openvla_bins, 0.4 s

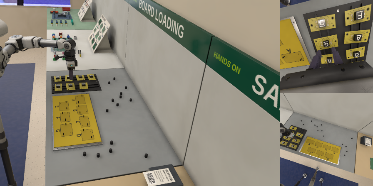R -466 -112 1757, -8 87 48, -33 -48 81, 35. Base. Camera 1729, 9 -87 -48

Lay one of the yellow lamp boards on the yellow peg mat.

128 130 130 127 130 130 81 128 128 128
